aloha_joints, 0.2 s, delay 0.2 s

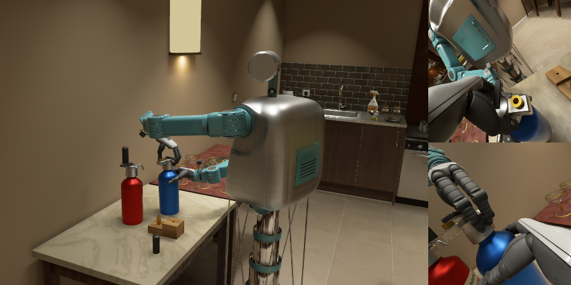R joints 41 -1 -90 74 135 52 -3, 459 189 1034, 41 88 -24, 91 -42 1, 94, tips 15 -10 124, 22 101 125, 5 98 126. L joints 83 28 -88 62 118 -98 -111, 457 181 1112, 0 1 -100, 83 56 1, 46, tips 24 -13 124, 23 -76 125, 5 -72 125. Torso joints 477. Base. Camera -866 1311 1668, 65 -71 -25, -73 -68 3
[1.455, 0.491, -1.543, 1.089, 2.065, -1.719, -1.930, 0.48, 0.024, -0.013, 0.124, 0.023, -0.076, 0.125, 0.005, -0.072, 0.125, 0.716, -0.025, -1.573, 1.285, 2.360, 0.907, -0.046, 0.98, 0.015, -0.010, 0.124, 0.022, 0.101, 0.125, 0.005, 0.098, 0.126, 0.477, 0.000, 0.000, 0.000]

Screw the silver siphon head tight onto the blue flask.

[1.447, 0.502, -1.536, 1.098, 2.069, -1.704, -1.915, 0.58, 0.026, -0.008, 0.123, 0.022, -0.083, 0.125, 0.005, -0.080, 0.125, 0.727, -0.017, -1.574, 1.289, 2.371, 0.880, -0.044, 1.00, 0.018, -0.012, 0.123, 0.022, 0.104, 0.125, 0.005, 0.102, 0.126, 0.477, 0.000, 0.000, 0.000]
